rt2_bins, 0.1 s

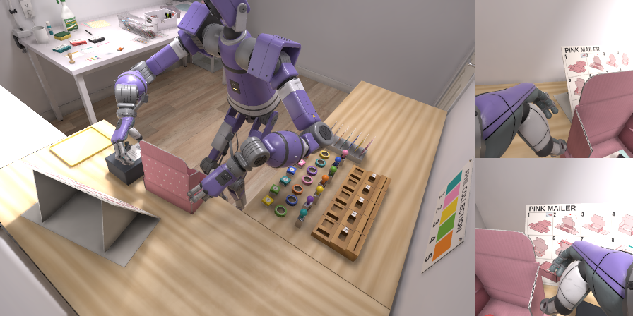R 581 14 161, -6 58 -81, 99 15 3, 51, tips 15 13 124, 24 79 126, 6 79 125, -10 40 66. L 541 267 161, 11 -57 -81, -99 -16 -3, 48, tips 15 -15 124, 24 -78 125, 6 -78 125, -10 -40 65. Base. Camera 932 670 838, -60 -41 -69, -63 77 9

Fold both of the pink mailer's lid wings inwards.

0 128 124 140 124 126 128 144 128 131 128 128 126 128 128 125 128 128 128 128 128 136 127 129 126 121 131 128 128 128 128 128 128 128 128 128 128 128 128 128 128 128
